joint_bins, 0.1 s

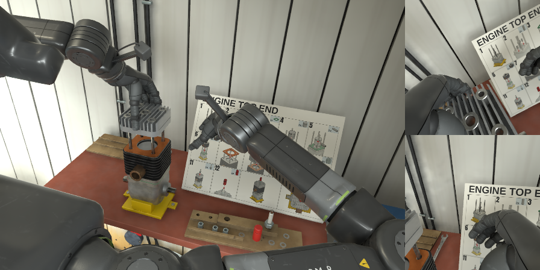R joints 97 66 -74 124 67 -50 83, 512 -146 235, 16 63 -76, 99 -8 13, 60, tips 15 9 124, 21 84 125, 4 85 126, -13 84 122, -28 87 109. L joints 135 24 -99 107 88 -70 91, 484 -19 285, -1 -23 -97, -100 1 0, 96, tips 15 11 123, 21 -104 124, 4 -103 126, -13 -103 122, -28 -102 104. Torso joints 185. Base. Camera -108 -326 633, 82 23 -52, 30 -95 5

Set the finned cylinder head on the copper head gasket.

128 128 128 128 128 128 128 161 128 128 128 128 128 128 128 128 128 128 128 128 128 128 128 127 128 127 130 126 128 130 224 128 128 128 128 128 128 128 128 128 128 128 128 128 128 128 128 128 128 128
